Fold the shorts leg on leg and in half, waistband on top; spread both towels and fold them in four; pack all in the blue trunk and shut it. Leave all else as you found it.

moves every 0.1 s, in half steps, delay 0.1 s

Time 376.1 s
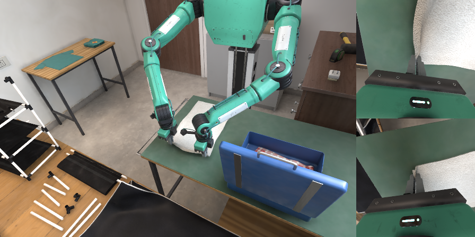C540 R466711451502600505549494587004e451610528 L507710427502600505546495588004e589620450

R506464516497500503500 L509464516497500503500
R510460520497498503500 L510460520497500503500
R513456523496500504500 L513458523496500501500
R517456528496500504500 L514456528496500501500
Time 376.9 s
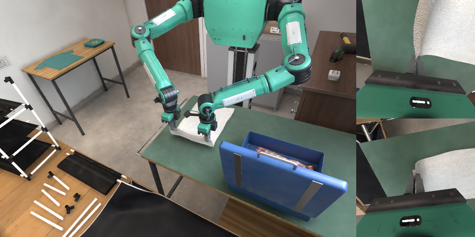C540 R471694461497600500549502587004e439596536 L512693436499600498546502589004e601611442

R519464536497500503500 L519462536497500503500
R519466539498500504500 L518464538494500503500
R521466541497500506500 L519468539494500503500
R521468541496498504500 L522468542496500501500
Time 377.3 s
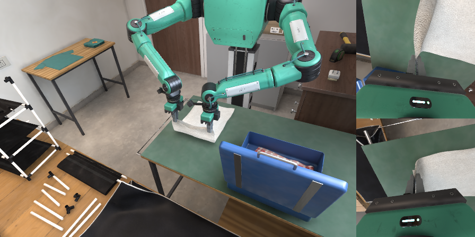C540 R475687469494600497549505587004e435590540 L516686444497600495546506588004e608607440

R522470542496500504500e489474512 L522470542496500501500
R523474544496500504500 L521472543494502503500e514484495
R523474544496500504500 L523474544494502503500e513482496
R522474545496500504500 L523474544496500504500e511486498
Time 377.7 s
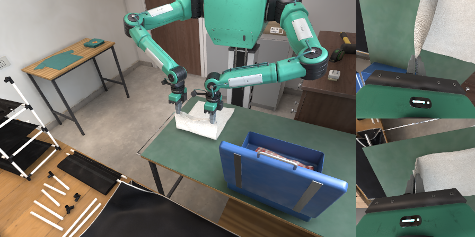C540 R480681478491599494548510587004e432584544 L521680453495599491547510588004e612605439

R523480546496500504500 L523482546496500501500
R525482545496500504500 L523482546496500501500
R523484546496500504500 L523484546493500504500
R525488548494500505500 L526486547491500505500
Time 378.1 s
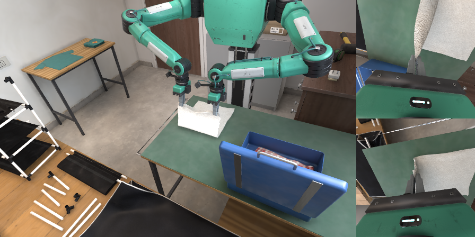C540 R485676487489599490548514586004e430580548 L526676462494599488546514587004e615602438

R526494549494500508500 L526492549493502504500
R526500549494500508500 L526500549493502504500
R525506548493500507500 L525506548491500505500
R523510546493500507500 L523510546491500505500
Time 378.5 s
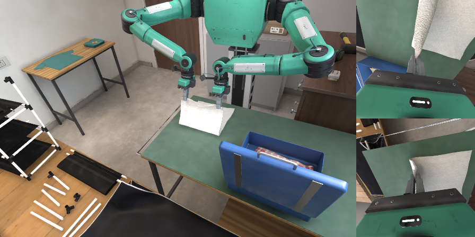C540 R490676497484598486547520586004e429580549 L531675473490598482546521586004e617603438

R525512548493500507500 L525512548491500502500e494516503
R525516548493500507500 L525516548491500502500e491516502
R523518546493500507500 L523518546491500505500e490522507
R525520545493500507500 L523520546491502505500e490524507
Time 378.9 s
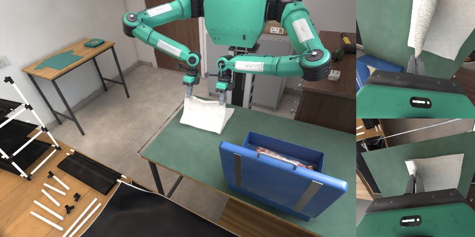C540 R495679507480596480546527584004e429584549 L536678482487596476546527585004e616607439

R525522545493500507500 L523522544491502505500
R523524544493500507500 L523524544490500504500
R522528542493500507500 L522526542490500504500
R521530541493500507500e518540481 L521528541493500504500
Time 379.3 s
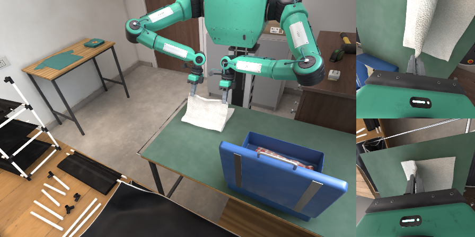C540 R500684516475594475545534583004e431592546 L541683492484594470545534583004e613613441

R521530541493500507500 L522530539493502504500
R521532538491500508500 L522532539491502505500
R518534538493500507500 L521534538491500505500
R518536538493500507500 L519536536490500504500
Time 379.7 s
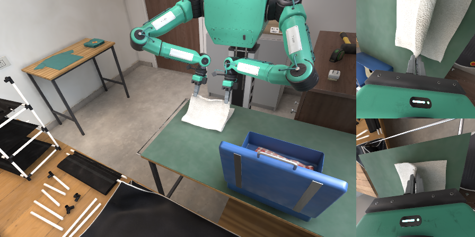C540 R504691525471591470543540581004e435602543 L546690500481592465544540580004e610622445

R518538535493500507500 L517538533490500504500
R515540532493500507500 L517540531491500505500e486534521
R513540526493500507500 L514538528493500504500
R513538523493500507500 L513536523493502504500
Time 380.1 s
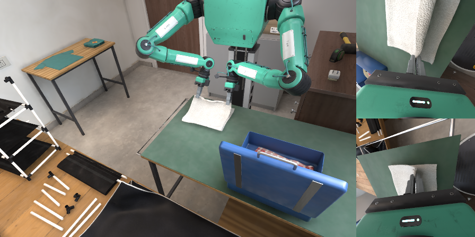C540 R507699531467588466542546578004e440614541 L549699506478589459543546578004e607631450

R510534518494500505500 L509534519493502504500
R508528515496498504500 L509530513494500503500
R504516510 L505516509
R503504503499500501500 L503504503499500501500
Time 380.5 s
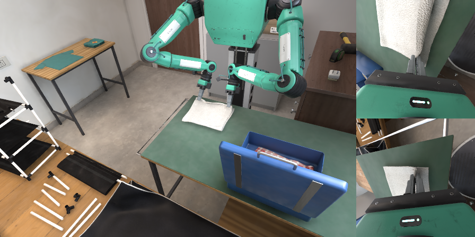C540 R509706535464586462539550577004e445623541 L551706510476586456542550576004e606637454

R501500501
hold
hold
hold
R500502500499500501500e503496492 L500502500499500501500
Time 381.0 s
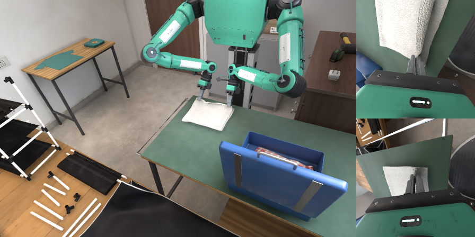C540 R509707535464585463539550577004e445624541 L551706510476586456542550576004e606637454

R501506499497500503500e508498488 L500506497
R503508497497500503500e512500486 L502508496497500503500
R503510497497500503500e513500485 L502508496
R500508497497500503500e512498486 L501508499496502501500
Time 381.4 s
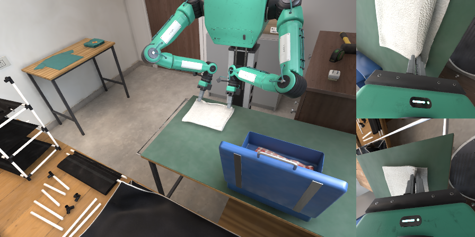C540 R509708534463585461539552576004e447624539 L551707509475586455541552575004e606638454

R500506497e509498489 L501508499
R501504499499502501500e506498492
L500500500499500501500
R501498501499500501500
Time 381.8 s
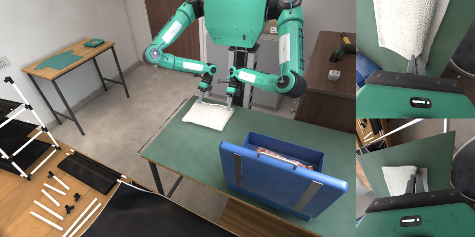C540 R509710534462584461539553575004e449624537 L551709509474585454542553574004e606638454

hold
hold
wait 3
R500498500500500500510 L500498500500500500510
R499498499500500500504 L500498500500500500504
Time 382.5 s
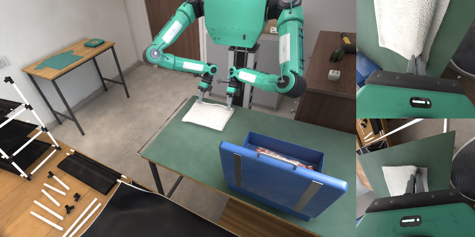C540 R509710534462584461539553575004e450624537 L551709509474585454542553574004e606638454

R499498499500500500497 L500498497500500500504
R499496499 L500496497
R500496497500500500507 L499494499499500501506
R501496499
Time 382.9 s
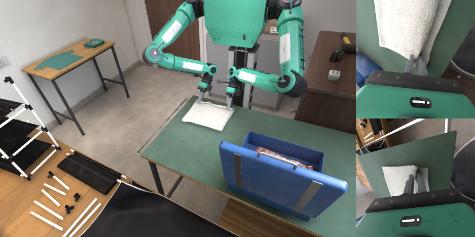C540 R509709533462584461539553575011e449623537 L551709508474585454542553574011e606638454

R500494500499500501505 L500496500500500500505
R500492500 L500494500
L500492500
R503494500 L501492501
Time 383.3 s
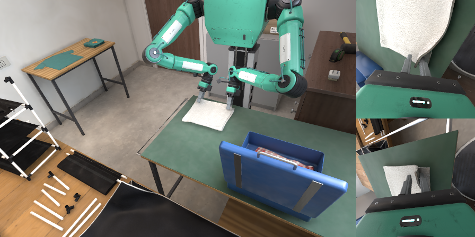C540 R509709533461583461539553575022e449623536 L550708508474585454542553574022e606637454

R503492503500500500504 L501494501500500500504
R504492504 L503492503
R505492506 L504490504
R507490507 L503490506
